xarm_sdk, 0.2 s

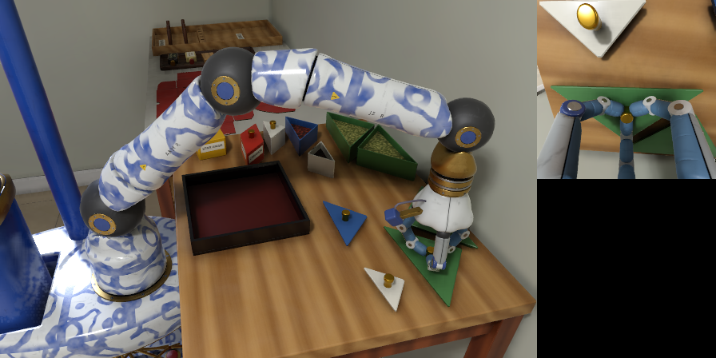R 582 -214 869, 1 0 -100, 42 91 0, 9, tips 0 -13 132, 11 7 132, -11 6 132. Base. Camera 208 -649 1384, 18 81 -56, 97 -23 -2
arm.set_servo_cartesian([581.8, -213.8, 868.8, 179.9, 0.6, 154.9])
arm.set_gripper_position(56)
arm.move_thumb(0.0, -12.6, 132.1)
arm.move_index(11.3, 6.9, 132.2)
arm.move_middle(-10.5, 6.1, 132.2)
base.move(0.0, 0.0, 0.0)

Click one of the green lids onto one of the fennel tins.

arm.set_servo_cartesian([582.0, -212.9, 870.5, 179.9, 0.6, 154.9])
arm.set_gripper_position(9)
arm.move_thumb(0.0, 5.4, 118.1)
arm.move_index(-11.7, -7.1, 109.2)
arm.move_middle(12.5, -6.9, 109.1)
base.move(-0.1, 0.0, 0.0)
